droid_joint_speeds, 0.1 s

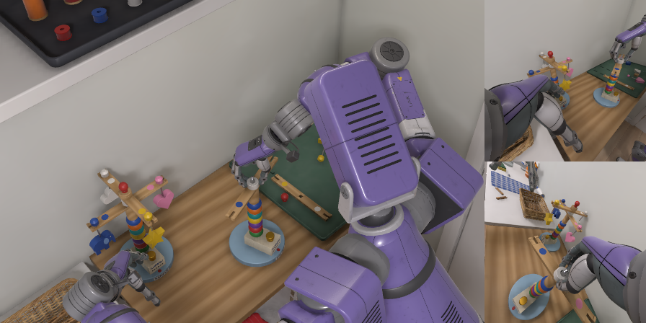R joints 138 44 -99 128 80 -63 55, 422 -35 264, 1 -1 -100, 82 58 0, 22, tips 15 25 125, 24 64 126, 6 61 125, -10 43 56. L joints 99 86 -64 98 127 -73 -9, 423 323 267, -25 -43 -87, -87 50 0, 96, tips 15 12 123, 21 -106 124, 4 -106 125, -13 -107 122. Torso joints 461. Base. Camera -219 680 1344, 47 -50 -72, -77 -63 -6

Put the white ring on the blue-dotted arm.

[0.00, 0.00, 0.00, 0.00, 0.00, 0.00, 0.00, 0.75, 0.000, 0.000, 0.000, 0.000, 0.000, 0.000, 0.000, 0.000, 0.000, 0.000, 0.000, 0.000, 0.00, 0.00, 0.00, 0.00, 0.00, 0.00, 0.00, 0.00, 0.000, 0.000, 0.000, 0.000, 0.000, 0.000, 0.000, 0.000, 0.000, 0.000, 0.000, 0.000, 0.000, 0.000, 0.000, 0.00]
